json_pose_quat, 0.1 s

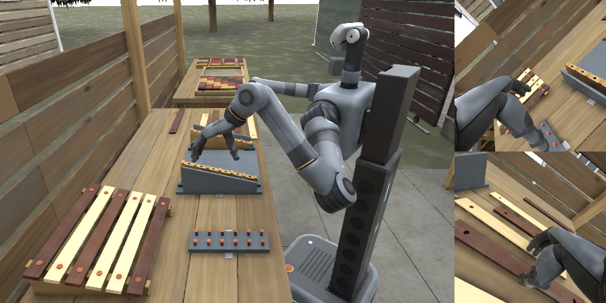R 738 -183 39, -5 7 -100, 78 62 0, 49, tips 17 14 124, 27 80 125, 6 80 125, -16 80 121. L 220 560 264, 0 -1 -100, -87 -49 0, 96, tips 17 13 122, 29 -106 123, 6 -107 125, -18 -107 121. Base. Camera -332 1147 702, 58 -67 -47, -76 -65 -1
{"right": {"position": [0.738, -0.183, 0.039], "rotation": [0.039, -0.435, -0.899, -0.018], "gripper": 0.049, "thumb": [0.017, 0.014, 0.124], "index": [0.027, 0.080, 0.125], "middle": [0.006, 0.080, 0.125], "ring": [-0.016, 0.080, 0.121]}, "left": {"position": [0.220, 0.560, 0.264], "rotation": [0.003, 0.864, -0.504, 0.000], "gripper": 0.096, "thumb": [0.017, 0.013, 0.122], "index": [0.029, -0.106, 0.123], "middle": [0.006, -0.107, 0.125], "ring": [-0.018, -0.107, 0.121]}, "base": [0.000, 0.000, 0.000]}

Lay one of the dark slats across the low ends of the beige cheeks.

{"right": {"position": [0.738, -0.183, 0.035], "gripper": 0.050}}
